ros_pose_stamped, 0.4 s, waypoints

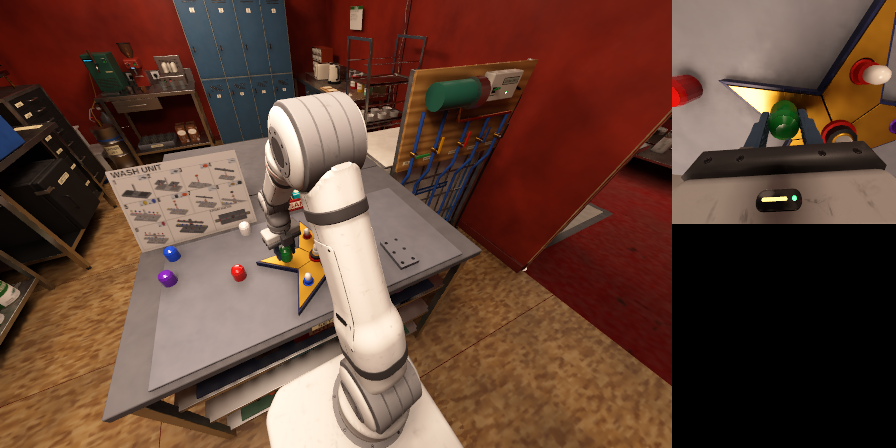R 514 50 944, 1 1 -100, 20 -98 0, 40. Base. Camera -2 114 1529, 66 -32 -68, -44 -90 0
pose: {position: {x: 0.5137, y: 0.0501, z: 0.9437}, orientation: {x: -0.995, y: -0.100, z: -0.004, w: 0.003}}
gripper: {position: 0.0402}
base: {forward: 0.0000, left: 0.0000, turn_left: 0.000}

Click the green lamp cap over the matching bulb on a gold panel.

pose: {position: {x: 0.5141, y: 0.0496, z: 0.9222}, orientation: {x: -0.983, y: -0.181, z: -0.003, w: 0.002}}
gripper: {position: 0.0295}
base: {forward: 0.0002, left: 0.0000, turn_left: 0.000}
